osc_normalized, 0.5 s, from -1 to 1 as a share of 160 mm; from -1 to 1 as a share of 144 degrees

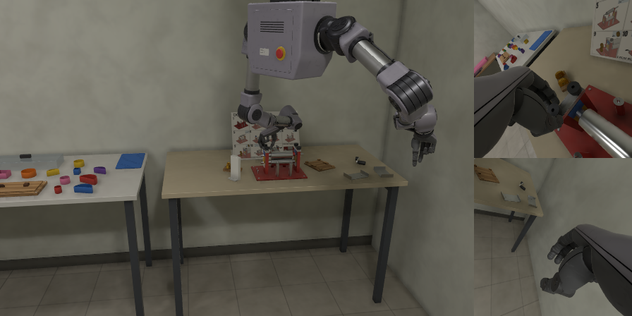R 321 -386 312, 0 0 -100, 94 34 0, 36, tips 15 21 125, 23 72 126, 5 72 125, -11 40 66, -27 38 59. L 275 410 165, 0 2 -100, 63 -78 -2, 18, tips 15 -30 124, 22 -63 125, 5 -64 125, -12 -43 56, -28 -40 51. Base. Camera -1059 -1082 822, 57 75 -34, 80 -60 0

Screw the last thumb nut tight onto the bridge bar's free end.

[0.000, 0.000, 0.000, 0.000, 0.000, 0.000, 0.26, 0.000, 0.000, 0.000, 0.000, 0.000, 0.000, 0.000, 0.000, 0.000, 0.000, 0.000, 0.000, 0.000, 0.000, 0.000, 0.001, -0.003, -0.001, 0.000, 0.001, -0.181, 0.93, 0.000, 0.000, 0.000, 0.000, 0.000, 0.000, 0.000, 0.000, 0.000, 0.000, 0.000, 0.000, 0.000, 0.000, 0.000, 0.000, 0.000, 0.000]
